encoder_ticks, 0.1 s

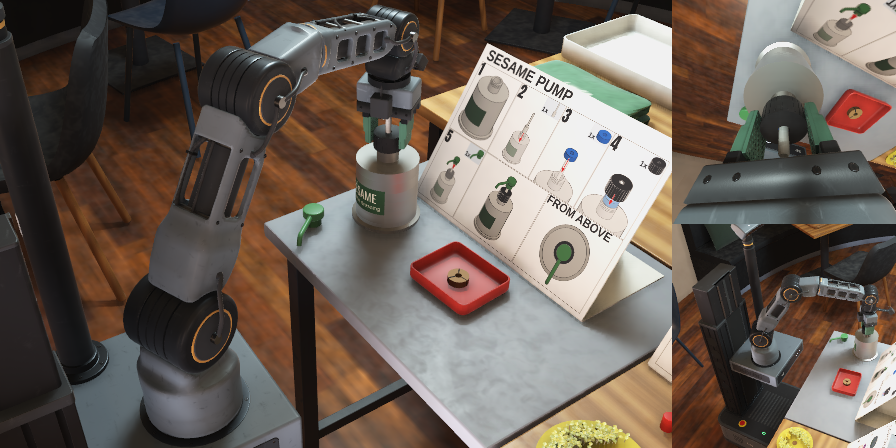R joints -23 25 78 0 76 167, 525 198 165, 2 0 -100, 59 -80 1, 49. Torso joints 343. Base. Camera -174 -798 885, 41 69 -60, 86 -52 -1
1783,2337,2933,2042,2913,3947,49,343,0,0,2048

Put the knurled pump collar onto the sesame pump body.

1783,2338,2938,2042,2907,3953,64,343,0,0,2048
